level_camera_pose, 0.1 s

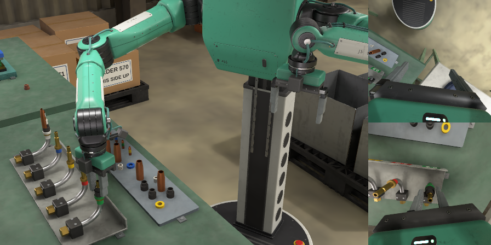R -242 767 1052, 0 100 0, 77 0 -63, 33. L 287 553 1085, 0 100 0, 85 0 -52, 110. Base. Camera 884, 0 47 88, 100 1 0
R439692513500600500577500437033 L572638521500600500585500448110 B500500500

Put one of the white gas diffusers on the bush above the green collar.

R440685514500600500577500437033
